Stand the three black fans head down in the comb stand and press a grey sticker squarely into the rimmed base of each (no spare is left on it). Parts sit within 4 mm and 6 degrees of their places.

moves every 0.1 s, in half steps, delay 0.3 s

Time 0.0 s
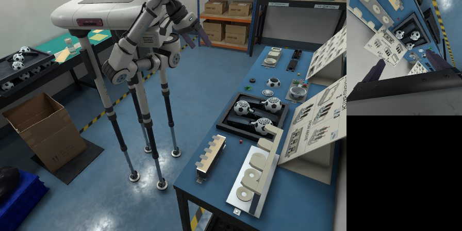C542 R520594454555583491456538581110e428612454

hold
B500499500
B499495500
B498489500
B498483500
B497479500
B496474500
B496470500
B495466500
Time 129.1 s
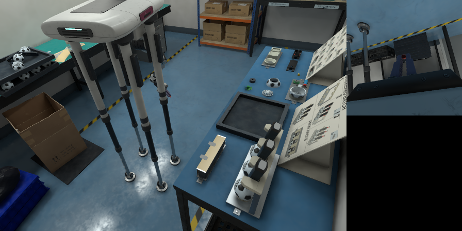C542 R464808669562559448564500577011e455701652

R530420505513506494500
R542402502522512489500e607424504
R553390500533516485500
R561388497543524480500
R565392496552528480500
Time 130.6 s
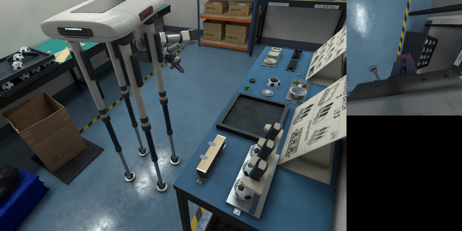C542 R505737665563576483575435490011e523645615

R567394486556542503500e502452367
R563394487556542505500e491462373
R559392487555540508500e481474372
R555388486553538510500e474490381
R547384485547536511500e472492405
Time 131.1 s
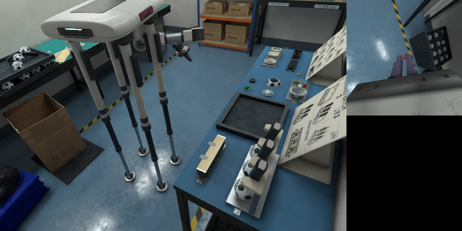C542 R523709660560580502561456434011e526632579

R536384487539530510500e473486423
R526394490527520508500e479480452
R515410492516512504500e486480472
R507432495508506501500e492478489
R501458496e495484495
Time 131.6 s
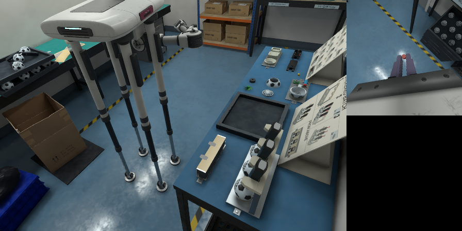C542 R535679656556581518538494408011e519628556

R500478500e498488498
hold
hold
hold
B499500498
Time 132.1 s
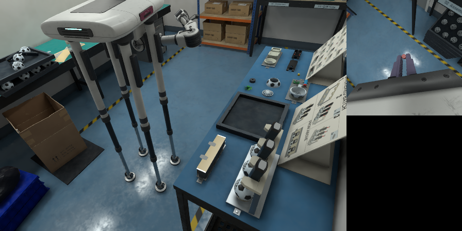C542 R536666655555581520534500406011e518624554

B499500494
B500500486
B501500479
B500500471
B500500464
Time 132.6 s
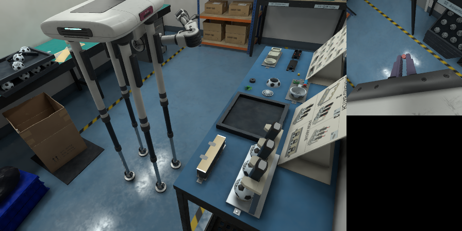C542 R537666654556581520534500406011e518625553

R500498498 B500500457
B500500452
B500500446
B500500440
B500500435
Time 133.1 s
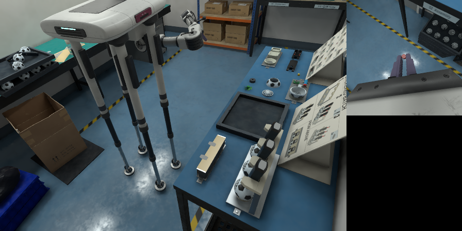C542 R549666639557581513523500403011e519625541

B500500431
B500500427
B500500423
B500500421
B500500419
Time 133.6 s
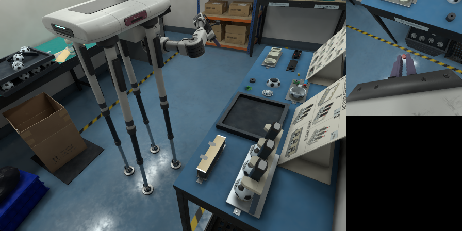C542 R569666606559581500500500400011e518624517

B500500418
B500500417
B500500417
B500500418
B500500419
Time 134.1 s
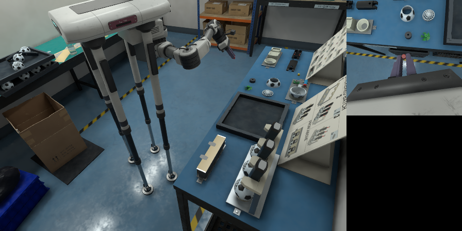C542 R583666557556581483471500404011e508625488

B500500421
B500500424
B500500428
B500500432
B500500436
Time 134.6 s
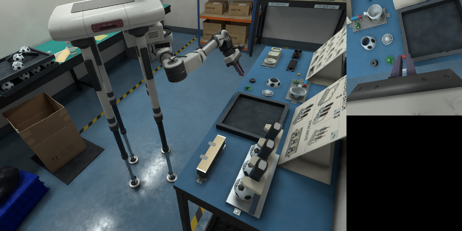C542 R582666506548581467444500417011e489625462

B500500441
B500500447
B500500453
B500500459
B500500466
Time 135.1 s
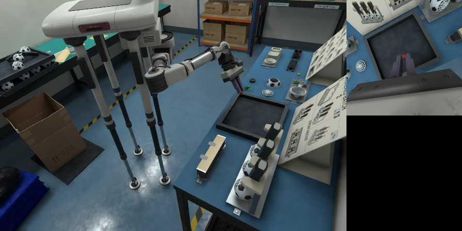C542 R570666465539581456425500434011e469625446

B500500473
B500500481
B500500488
hold
hold
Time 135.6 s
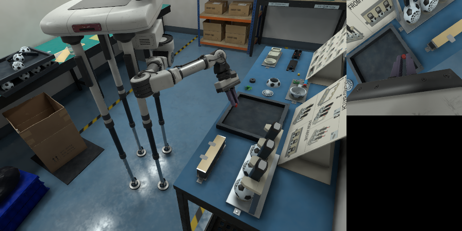C542 R558666444532581451416500445011e456625439

hold
hold
hold
hold
hold
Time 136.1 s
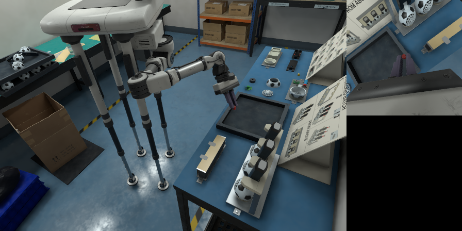C542 R556666441531581450415500447011e454624438

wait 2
R498500498
hold
R500500500
hold
R500502498
R502512490
R503526480500502500500
R507544469
R508556461500502500500
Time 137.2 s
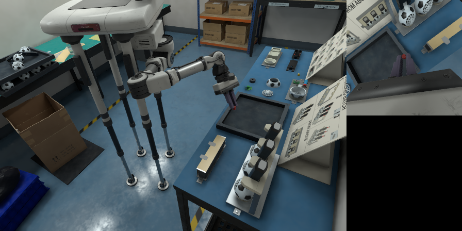C542 R556666440531581450415500447011e453625438

R507562455500504500500e496532497
R507562453500504498500e498530500
R510564451e498532500
R509564453500502500500e500534498
R508558461500502500500
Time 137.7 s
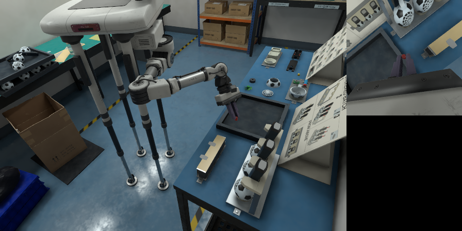C542 R557678431529581449414499449011e453632437

R507552469500502500500
R507546479
R506542485e508518499
R503534490
R503526494
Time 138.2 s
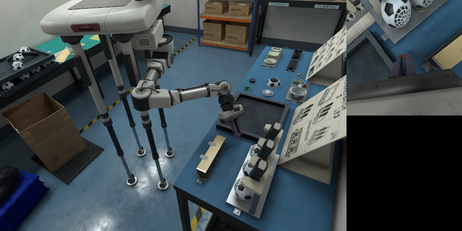C542 R560695419528581449413500451011e454642437

R500518498
R500512500
R500506500
hold
hold
